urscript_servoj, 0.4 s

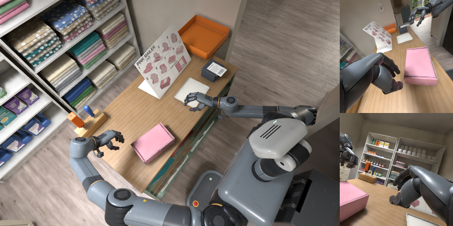R joints -34 54 -7 131 -45 -5 108, 457 -214 1041, 57 46 -68, 77 -2 64, 30, tips 17 24 124, 26 70 125, 6 70 124, -15 71 121. L joints 91 49 -125 50 -3 71 97, 634 175 1030, -29 -8 -95, -25 97 -1, 22, tips 17 -27 124, 25 -66 125, 6 -66 124, -14 -66 121. Torso joints 720. Base. Camera 181 250 1970, 32 -35 -88, -80 -59 -6
servoj([-0.5892, 0.9363, -0.1175, 2.2901, -0.7904, -0.0879, 1.8907]) # right
rq_move(175) # right
set_thumb([0.017, 0.024, 0.124]) # right
set_index([0.026, 0.070, 0.125]) # right
set_middle([0.006, 0.070, 0.124]) # right
set_ring([-0.015, 0.071, 0.121]) # right
servoj([1.5912, 0.8501, -2.1785, 0.8764, -0.0537, 1.2397, 1.6850]) # left
rq_move(196) # left
set_thumb([0.017, -0.027, 0.124]) # left
set_index([0.025, -0.066, 0.125]) # left
set_middle([0.006, -0.066, 0.124]) # left
set_ring([-0.014, -0.066, 0.121]) # left
set_torso([0.720])
set_base([0.000, 0.000, 0.0000])

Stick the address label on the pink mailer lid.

servoj([-0.7672, 0.6408, 0.1630, 2.2437, -0.9592, 0.1238, 1.8278]) # right
rq_move(174) # right
set_thumb([0.017, 0.023, 0.124]) # right
set_index([0.026, 0.071, 0.125]) # right
servoj([1.6581, 0.8566, -2.1823, 0.9831, -0.1945, 1.2184, 1.5290]) # left
rq_move(195) # left
set_thumb([0.017, -0.027, 0.123]) # left
set_ring([-0.015, -0.066, 0.121]) # left
set_torso([0.721])
set_base([0.000, 0.000, -0.0005])
